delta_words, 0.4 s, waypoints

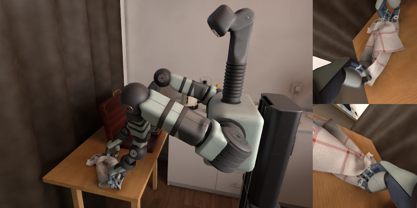R -223 625 882, -3 100 0, -97 -3 -23, 1, tips 14 35 102, 18 48 104, 3 48 104, -11 45 102. L -160 613 680, 2 100 0, 99 -2 -11, 0, tips 13 -36 103, 18 -48 105, 4 -47 104, -11 -43 102. Base. Camera 637, 0 34 94, 100 -1 0

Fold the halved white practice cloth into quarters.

R right 8 up 50 near 1 cw 3 tipright 3 close 1t500505499i500496499m500498500r500499500 L right 3 up 50 tipnear 1 tipright 3t500494498i499504499m500501499r500500500 B500500500
